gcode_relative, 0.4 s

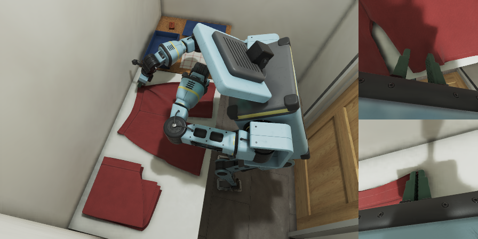R 698 -188 22, 44 5 -90, -5 -100 -8, 3. L 341 -87 97, 3 -2 -100, -57 -82 0, 31. Base. Camera 323 649 1059, 8 -52 -85, -99 -16 0

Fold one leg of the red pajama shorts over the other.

T1 G91 G1 X2.6 Y-2.9 Z-0.5 A-0.2 B-0.3 C-1.5 S1.2
M100 (base) -7.2 -16.2 1.6
